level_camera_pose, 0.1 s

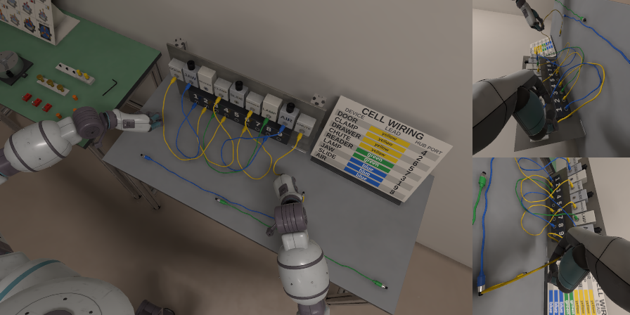R 212 1116 387, 54 81 23, -40 0 92, 0, tips 23 51 133, 28 65 136, 9 56 78. L -330 1069 679, 26 61 75, -96 7 27, 6, tips 24 -39 133, 27 -77 135, 9 -54 92. Base. Camera 1279, 0 91 42, 100 0 0
R553779347554581523460500592000t500500500i500500500m500500500 L418767420526561575404507527006t500500500i500500500m500500500 B500500500

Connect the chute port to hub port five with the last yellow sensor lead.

R546783346550584523459500591000t501505498i501495497m500499500 L417767420526561575404507527006i500500501
